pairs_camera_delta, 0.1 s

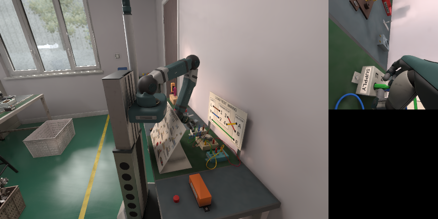R 242 159 1216, 58 79 18, 34 -44 83, 13, tips 17 27 106, 18 66 107, 6 43 76. Base. Camera 1491, -4 -91 -40

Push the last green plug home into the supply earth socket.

position x=+1 y=+1 z=+1 rotation rx=+0.0 ry=-0.1 rz=+0.1 grip=+1 thumb thumb_x=+0 thumb_y=+0 thumb_z=+0 index index_x=+0 index_y=+0 index_z=+0 middle middle_x=+0 middle_y=+1 middle_z=+3 | base forward=+0 left=+0 turn_left=+0.0
